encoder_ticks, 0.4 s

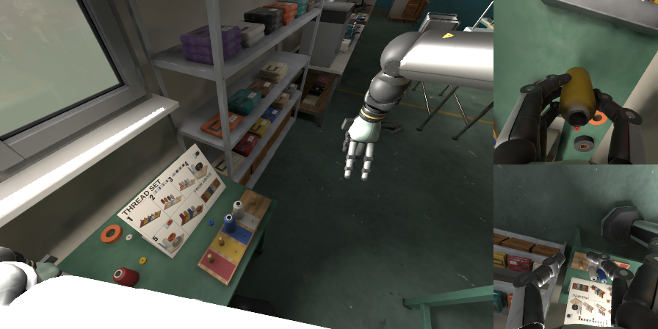R joints 119 32 -123 85 -74 25 -40, 606 -247 1222, 3 0 -100, -100 0 -3, 34, tips 0 -27 145, 23 103 129, 0 25 147, -23 102 130. L joints 67 115 -116 108 -42 -4 -22, 135 613 953, -1 0 -100, 18 98 0, 41, tips 0 32 145, 23 -16 147, 0 -26 146, -23 -13 147. Torso joints 924. Base. Camera 131 15 1648, 66 11 -75, 16 -99 0
3407,2407,643,3016,1205,2329,1593,34,0,-27,145,23,103,129,0,25,147,-23,102,130,2809,3358,728,3276,1565,2006,1799,41,0,32,145,23,-16,147,0,-26,146,-23,-13,147,924,0,0,2048

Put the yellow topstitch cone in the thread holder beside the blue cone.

3405,2406,643,3016,1206,2328,1594,34,0,-27,145,23,103,128,0,25,147,-23,103,129,2811,3396,825,3408,1458,1963,1872,26,0,17,141,23,-7,144,0,-18,144,-23,-7,144,925,0,0,2048
